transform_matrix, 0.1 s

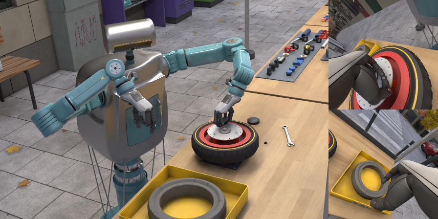R 447 -259 272, 0 0 -100, 100 -1 0, 32, tips 16 15 124, 15 79 126, 6 44 74. L 488 133 116, 1 0 -100, 12 99 0, 3, tips 18 -34 106, 18 -58 108, 7 -45 63. Base. Camera 1505 -1185 1020, -64 63 -44, 72 69 -8
right matrix: 0.008 1.000 0.002 0.447 1.000 -0.008 0.000 -0.259 0.000 0.002 -1.000 0.272; gripper: 0.032; thumb: 0.016 0.015 0.124; index: 0.015 0.079 0.126; middle: 0.006 0.044 0.074
left matrix: -0.993 0.117 0.006 0.488 0.117 0.993 0.004 0.133 -0.005 0.004 -1.000 0.116; gripper: 0.003; thumb: 0.018 -0.034 0.106; index: 0.018 -0.058 0.108; middle: 0.007 -0.045 0.063
base: 0.000 0.000 0.000

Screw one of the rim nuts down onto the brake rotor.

right matrix: 0.008 1.000 0.002 0.448 1.000 -0.008 0.001 -0.259 0.001 0.002 -1.000 0.271; gripper: 0.031
left matrix: -0.812 0.583 0.007 0.487 0.583 0.812 0.001 0.132 -0.005 0.004 -1.000 0.115; gripper: 0.000; thumb: 0.018 -0.037 0.105; index: 0.019 -0.054 0.106
